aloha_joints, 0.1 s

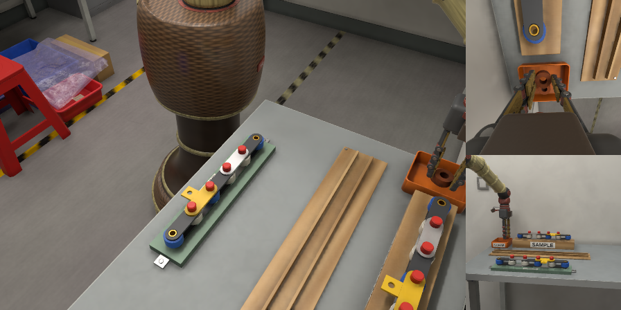R joints 26 54 19 50 0 57 75, 730 -349 851, 0 0 -100, -98 19 0, 36. Torso joints 236. Base. Camera 531 -1027 1481, -27 64 -72, 93 37 -1
[0.462, 0.939, 0.333, 0.876, -0.002, 0.987, 1.301, 0.27, 0.236, 0.000, 0.000, 0.000]

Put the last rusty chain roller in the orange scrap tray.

[0.463, 0.940, 0.336, 0.877, -0.002, 0.982, 1.301, 0.20, 0.236, 0.000, 0.000, 0.000]
